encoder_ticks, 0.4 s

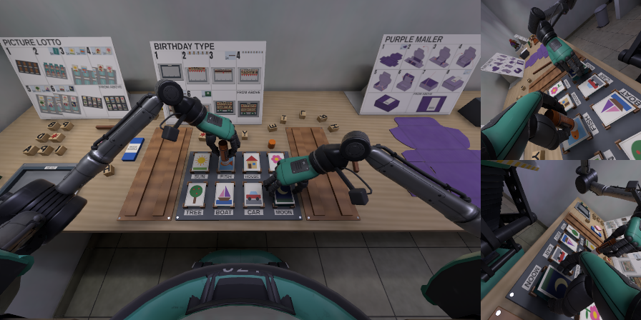R joints 19 59 -31 129 82 -69 -45, 324 -127 48, 0 1 -100, -1 100 1, 52, tips 15 12 125, 24 79 126, 6 80 125, -10 42 58, -22 41 53. L joints 46 35 -42 107 78 -83 -39, 432 52 98, -1 0 -100, -1 100 0, 18, tips 16 -31 124, 24 -65 125, 7 -63 125, -10 -43 55, -22 -42 50. Torso joints 252. Base. Head 0 48. Camera 127 0 493, 57 0 -82, 0 -100 0
2266,2716,1698,3512,2986,1258,1536,52,15,12,125,24,79,126,6,80,125,-10,42,58,-22,41,53,2574,2446,1571,3269,2935,1109,1609,18,16,-31,124,24,-65,125,7,-63,125,-10,-43,55,-22,-42,50,252,0,0,2048,2049,2599

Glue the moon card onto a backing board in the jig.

2250,2712,1688,3496,2969,1277,1524,38,15,19,125,23,77,125,6,77,125,-10,41,59,-21,40,54,2574,2446,1571,3270,2935,1109,1609,3,20,-57,114,21,-48,119,7,-53,121,-10,-43,56,-21,-42,51,252,0,0,2048,2049,2598
